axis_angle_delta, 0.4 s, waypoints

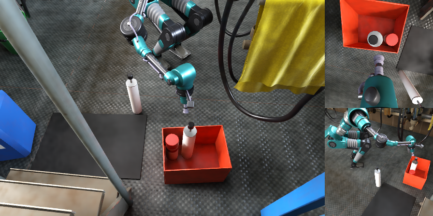R 625 -420 372, 26 -13 -96, -29 -96 5, 40. Camera 988 -815 1155, -46 35 -82, 63 78 -3

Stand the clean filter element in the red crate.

position: -13.4 -1.1 0.4; rotation: -0.08 -0.58 -0.81 27.0
